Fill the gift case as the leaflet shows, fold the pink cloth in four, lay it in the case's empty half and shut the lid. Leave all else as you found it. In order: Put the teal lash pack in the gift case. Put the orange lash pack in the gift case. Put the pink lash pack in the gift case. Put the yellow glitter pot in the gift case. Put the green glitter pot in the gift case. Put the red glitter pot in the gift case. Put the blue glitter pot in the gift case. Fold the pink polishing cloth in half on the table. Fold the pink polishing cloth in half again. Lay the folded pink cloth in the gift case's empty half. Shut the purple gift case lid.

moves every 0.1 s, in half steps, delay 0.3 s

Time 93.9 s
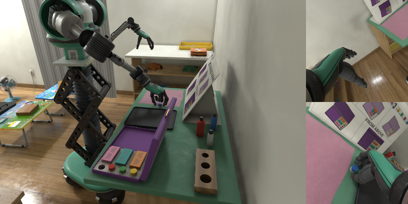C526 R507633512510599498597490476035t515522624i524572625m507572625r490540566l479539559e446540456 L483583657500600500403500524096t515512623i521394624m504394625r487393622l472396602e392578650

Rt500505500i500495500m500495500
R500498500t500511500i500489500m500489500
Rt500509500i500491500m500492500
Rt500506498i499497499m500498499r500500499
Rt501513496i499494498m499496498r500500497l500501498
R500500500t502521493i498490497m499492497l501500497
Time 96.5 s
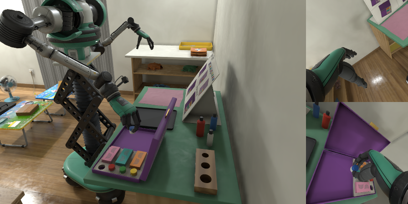C526 R471616419508599493573490433016t514531624i524563625m506562624r490543556l478542551e380518431 L483583657500600500403500524096t515512623i521394624m504394625r487393622l472396602e393579650

R432526419498532502500t502516495
R458538448498520502500t503518494i498490497m500494498
R483538476500508500500t503520493i498489496m500493497e532504490
R495524493t503521492i498488496m500492497e525500493
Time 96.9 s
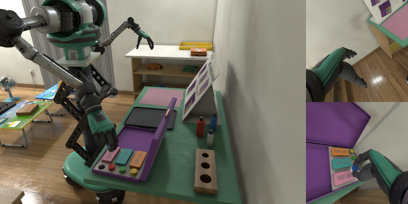C526 R452620397505600492552490415016t514531624i524563625m506562624r490543556l478542551e375518432 L483582657500600500403500524096t515512623i521394624m504394625r487393622l472396602e392578650

R498512500t502518494i498490497m500494498e517498494
R500506502t502514496i498491498m500495499e510498497
Ri498491497m500495498e506498497
hold
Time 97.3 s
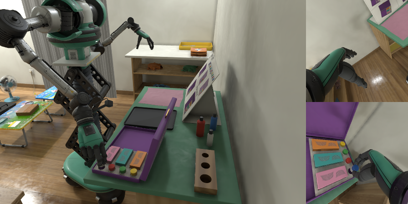C526 R449627392505599491547490412015t515532624i524563625m506562624r490543556l478542551e380518431 L484583657500600500403500524096t515512623i521394624m504394625r487393622l472396602e392578650

Rt502514496
hold
hold
R500502500
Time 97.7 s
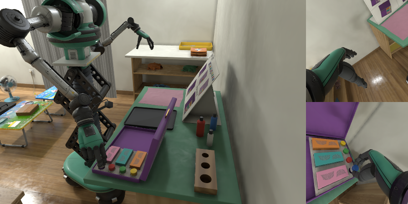C526 R448627392505599491546490412016t515531624i524563625m507562625r490543556l478542551e381517431 L483583657500600500403500524096t515512623i521394624m504394625r487393622l472396602e392578650

R500506500502500498500
R500510500
R500510500502500498500
R500508500
hold
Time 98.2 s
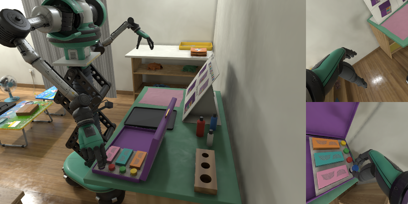C526 R448628392505600492546490412016t515531624i524563625m507562625r490543556l478542551e382518430 L483583657500600500403500524096t515512623i521394624m504394625r487393622l472396602e392578650

R500504500t503516495
R500506498i499492498
R500504500
R500504500t502515495
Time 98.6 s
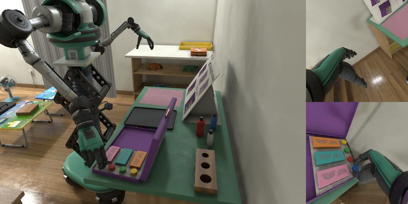C526 R448630392506600493546491412016t515531624i524563625m507561624r490543556l478542551e383518430 L483583657500600500403500524096t515512623i521394624m504394625r487393622l472396602e392578650

R500506500i498491497
R500506500
Rt502516495i498490497
R500500500t503518494i498489496m499494497
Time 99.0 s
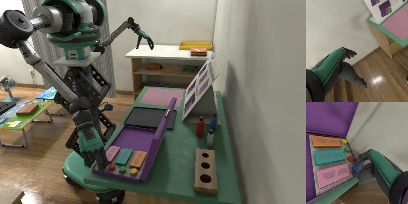C526 R448631392506600493547491412016t515531624i524563625m507562624r490543556l478542551e384519430 L483583657500600500403500524096t515512623i521394624m504394625r487393622l472396602e392578650

Rt503520493i498488496m499492497
hold
Rm500493498
hold
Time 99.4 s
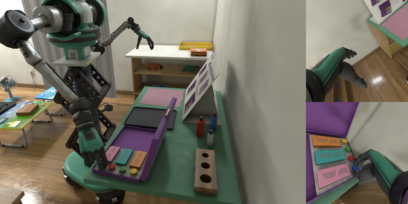C526 R448631392506600493547491412016t515532624i524563625m506562624r490543556l478542551e383519430 L483583657500600500403500524096t515512623i521394624m504394625r487393622l472396602e392578650

hold
Rt503519493 Lm500501500r500501500
R500500498500498500500t501509498i499494499m500497499 Lt500494501i500506501m500506500r500506500l500504502
Rt500499500i500501500m500501500 Lt500489501i500511501m500512500r500512500l500509504
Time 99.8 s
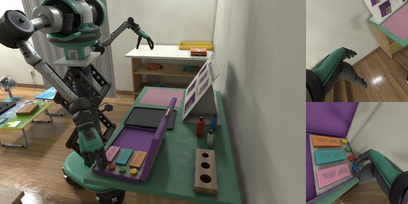C526 R448631392506600493547491412015t515532624i524563625m506561625r490543556l478542551e384519430 L483583657500600500403500524096t515512623i521394624m504394625r487393622l472396602e392578650

R500500500500498500500 Lt500488501i500512501m500512500r500512500
Rt500499500i500502500m500502500 Lt500488500i500512500m500512500r500512500l500504502
R500500500t500498500i500502500m500503500 Lt500497500i500501500m500501500r500506500l501505503
Rt500497500i500503500m500504500 Lt500490500i500504500m500503500r500505500l501507503
R500496500t500491500i500507500m500510501r500499502l500500502 Lt500497500i500501500m500503500r500502500l500508502
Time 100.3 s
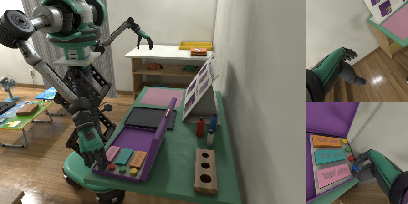C526 R448631392506600493548491413019t515530624i524565625m506562625r490543556l478542551e383518430 L483583657500600500403500524078t515500624i521407626m504407625r488406622l472404606e392578650

R502488500t500490500i500505500m500511501r500498506l501498505 Lt500496500i500504500m500505500r500504500l500505501
R503466504t500494500i500503500m500505500r500499504l501497505e481484504 Lt500499500i500504500m500505500e500500500
R510446515500498500500t500499500r500497504l500498504 Lt499500500i500499500m500501500
R535446545500488500500r500498504l500500503 Lt500487499i500505500m500503500
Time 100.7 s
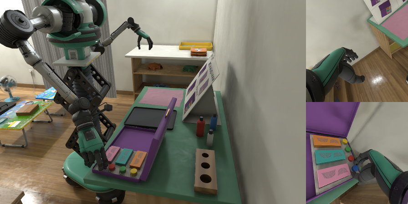C526 R448630392506600493548491413031t515524624i524571626m506570625r490542557l478542552e382518430 L483583657500600500403500524066t515492625i521412626m504412625r488413622l473413609e392578650

R561458578500478502500l500500502 Lt500499500i500501500m500501500
R574474596499474504500l501500502 Lt501494500i500504500m500503500
R580486603502472502500r500501501 L504502497t500506500i500499500m499500500
R581492605502472502500r500501501 L517508474500502500500m500499500
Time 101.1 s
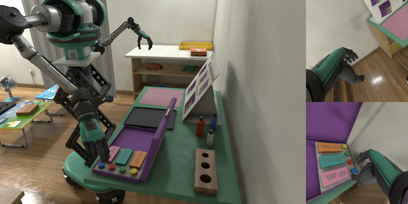C526 R454620399506600493553491416037t515521624i524572626m506573625r490539564l478540558e378514431 L483582657500600500403500524055t515485624i521416626m504415625r488415622l472413609e392578650

R579492605502472502500r500501501 L533516448500504500500i500499500m500499500
R577490607502472502500 L548528422500506500500
R575492608502474502500r500500501 L559536403500508500500
R570494612502474502500 L562540391500508498500
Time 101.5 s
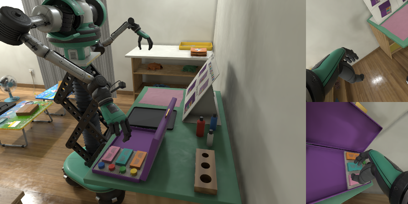C526 R471617421505600495569492428036t515521624i524572626m506573625r490540565l479539559e387517430 L486584653500600500403500525059t515490624i521416626m504416625r488415622l472413609e394579649

R566496615502472502500 L561542387500508498500e548516468
R560498617502472502500 L557544386498510498500e549518460
R555500618502472500500e579520514 L553546384498510498500e548516456
R549502623502472500500e582518521 L547550383500510498500e544514453
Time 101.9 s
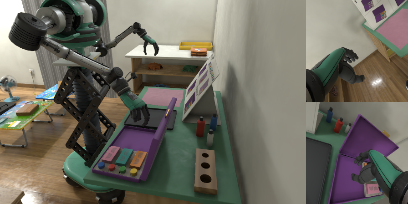C526 R486616446504600496582495444036t515521624i524572626m506573625r490540566l479539559e401523430 L499592632499600500405499530060t515491624i521416626m504416625r488415622l472413609e404581646

R543502624500472502500 L543552383500512498500e541512449
R534508625500472502500 L535556382498512498500
R532508627502472502500 L529560383498510498500
R526510628502472502500 L525560384498510498500
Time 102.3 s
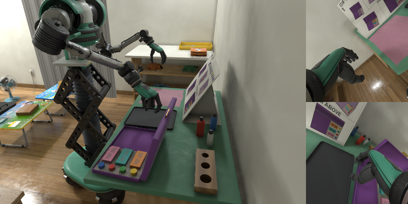C526 R497616472503600498593496462036t515521624i524572626m506573625r490540566l479539559e419527434 L510602607499600501407499538060t515491624i521416626m504416625r488415622l472413609e414584636

R524510628502472502500e576522550 L522558388498510498500e535498462
R524510628502472502500e575518558 L518548410498508498500e536492484
R523510622502474500500e567518561 L512536437498506500500e533490498
R518508597502480500500 L506520469e520494503
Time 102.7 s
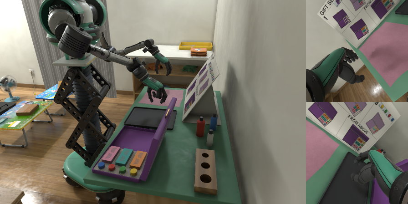C526 R504618500502600499598498482036t515521624i524572626m506573625r490540566l479539559e435533444 L517615582500600500411500545060t515491624i521416626m504416625r488415622l472413609e422585625

R511506568502486500500 L501506490e506498503
R506502535500492500500 L498498498500500498500
L498498500
hold
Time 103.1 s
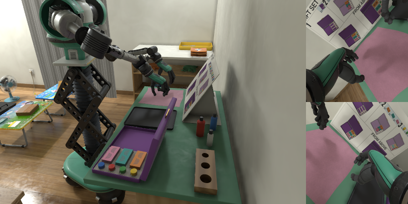C526 R508621523500600500600500500036t515521624i524572626m506573625r490540566l479539559e447536456 L520621570500600500413500549060t515491624i521416626m504416625r488415622l472413609e426584625

hold
R500500500
hold
Rt500499500i500502500
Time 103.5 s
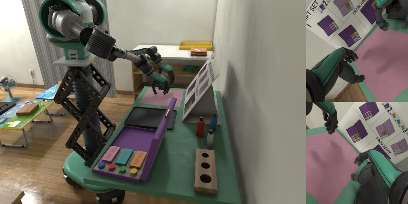C526 R508621526500600499600500502036t515521624i524572626m506573625r490540566l479539559e448536456 L519621570500600500413500549060t515491624i521416626m504416625r488415622l472413609e426584625

Rt500493502i500510502m500505502r500499505l500499501
Rt500481502i499520502m500516502r499501524l501497515
Rt500473500i497528499m499526501r496527549l499509538
Rt500476497i497519497m498522500r497558548l495542545
Ri498512497m498517498r499557526l491561527
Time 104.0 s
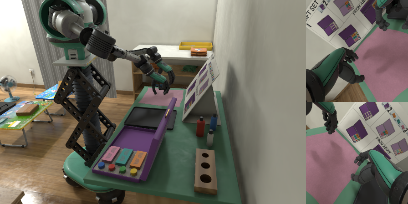C526 R508621526500600500600500502047t515516625i524579627m506576626r490539570l479538561e448536456 L519621570500600500413500549060t515491624i521416626m504416625r488415622l472413609e426584625

Rr501533505l494551503
Rr501515498l499523495
Rr500509498l500510495
R500502500t500505501i500495501m500494500r500497499l501490504 L500502500
